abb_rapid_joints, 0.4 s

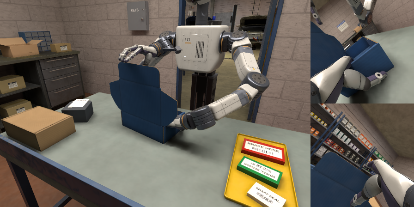R joints 53 11 -49 110 -19 -89 51, 638 -44 295, 69 -9 -71, 71 -9 70, 96, tips 15 -12 123, 21 104 125, 4 106 126, -12 107 122, -28 103 103. L joints 58 27 -64 55 121 -73 -88, 589 89 9, -6 -36 -93, 12 92 -37, 5, tips 78 -17 107, 20 -36 108, 5 -38 106, -10 -37 103, -21 -39 97. Torso joints 661. Base. Camera 1185 427 450, -76 -52 -40, -56 83 -1
T_ROB_R: MoveAbsJ [53.1,10.9,-48.7,110.1,-18.9,-89.3,51.0], vmax, fine, tool0;
T_ROB_R: g_MoveTo 96.0;
T_ROB_R: Set_thumb [15.4,-12.1,123.1];
T_ROB_R: Set_index [20.9,104.3,124.7];
T_ROB_R: Set_middle [4.0,106.3,125.5];
T_ROB_R: Set_ring [-12.3,107.0,121.8];
T_ROB_R: Set_little [-27.7,103.3,102.8];
T_ROB_L: MoveAbsJ [58.0,27.4,-64.3,55.5,121.1,-72.5,-88.0], vmax, fine, tool0;
T_ROB_L: g_MoveTo 5.2;
T_ROB_L: Set_thumb [78.3,-16.9,106.9];
T_ROB_L: Set_index [19.9,-36.4,108.3];
T_ROB_L: Set_middle [5.3,-38.0,105.8];
T_ROB_L: Set_ring [-9.8,-36.7,102.7];
T_ROB_L: Set_little [-21.1,-39.3,97.3];
Set_torso [660.8];
Set_base [0.0,0.0,0.0];

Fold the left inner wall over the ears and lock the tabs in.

T_ROB_R: MoveAbsJ [53.3,10.2,-49.2,107.8,-20.2,-88.2,51.9], vmax, fine, tool0;
T_ROB_R: Set_thumb [15.6,-12.0,123.1];
T_ROB_R: Set_index [21.1,105.2,124.7];
T_ROB_R: Set_middle [4.1,105.8,125.2];
T_ROB_R: Set_ring [-12.1,106.2,121.8];
T_ROB_R: Set_little [-28.0,104.6,102.4];
T_ROB_L: MoveAbsJ [55.7,25.7,-63.5,51.0,122.0,-72.8,-93.4], vmax, fine, tool0;
T_ROB_L: g_MoveTo 18.9;
T_ROB_L: Set_thumb [58.1,-0.2,116.0];
T_ROB_L: Set_index [18.5,-31.6,102.6];
T_ROB_L: Set_middle [5.3,-36.9,104.7];
T_ROB_L: Set_ring [-9.6,-32.5,96.8];
T_ROB_L: Set_little [-19.9,-39.7,97.3];
Set_torso [659.3];
Set_base [0.0,0.1,0.0];
